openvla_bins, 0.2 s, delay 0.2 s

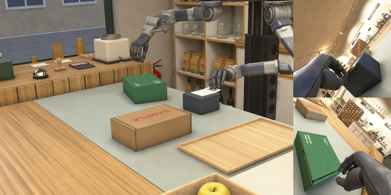R -30 -201 2013, -7 99 11, -55 6 -83, 12, tips 15 33 124, 21 60 125, 4 61 125, -12 61 122, -27 63 109. L 300 -40 1691, -30 76 -57, 54 63 55, 0, tips 15 -41 124, 21 -58 126, 4 -55 125, -13 -51 122, -27 -53 110. Base. Camera 1338, -5 -96 -28

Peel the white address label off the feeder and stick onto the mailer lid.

128 128 128 128 128 128 32 128 128 128 128 128 128 128 128 128 128 128 128 128 128 128 128 128 128 128 128 128 0 127 129 128 128 129 128 128 128 128 128 128 128 128 128 128 128 128 128
